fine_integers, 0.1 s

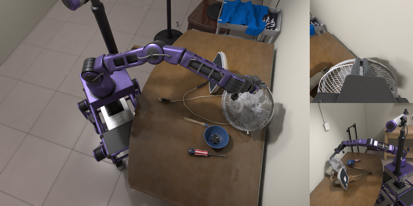R 474 707 267, 5 83 -56, 100 -5 1, 7. Camera 771 60 1108, -47 15 -87, 43 90 -8
47369,70686,26744,-16818,-16047,-9000,733

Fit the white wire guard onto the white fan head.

47545,71436,26312,-16854,-15937,-9005,24
